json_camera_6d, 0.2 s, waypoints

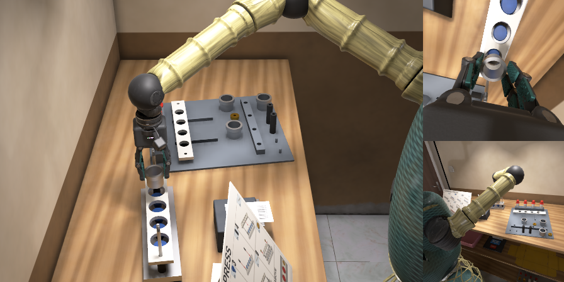R -149 71 1519, 2 81 58, -99 8 -8, 49. Base. Camera 1088, -2 -81 -59
{"arm": {"position": [-0.149, 0.071, 1.519], "rotation": [0.118, 0.575, -0.810, -0.993, 0.085, -0.085], "gripper": 0.049}, "base": [0.000, 0.000, 0.000]}

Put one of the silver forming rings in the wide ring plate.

{"arm": {"position": [-0.147, 0.093, 1.527], "rotation": [0.118, 0.575, -0.810, -0.993, 0.084, -0.085], "gripper": 0.040}, "base": [0.000, 0.000, 0.000]}
